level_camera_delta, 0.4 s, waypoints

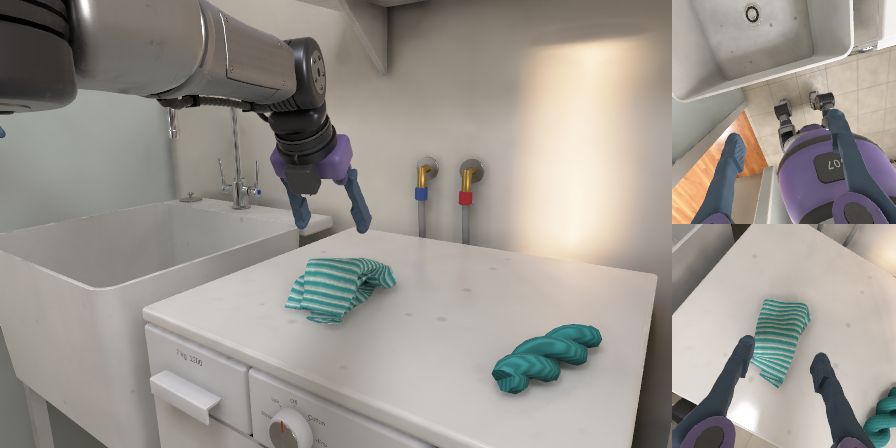R -9 140 599, 20 83 53, 94 0 -35, 70. L -564 21 743, 0 100 0, 81 0 -59, 100. Camera 273, -1 24 97, 100 2 0

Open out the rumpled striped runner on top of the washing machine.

R468499526501492500500 L500500500
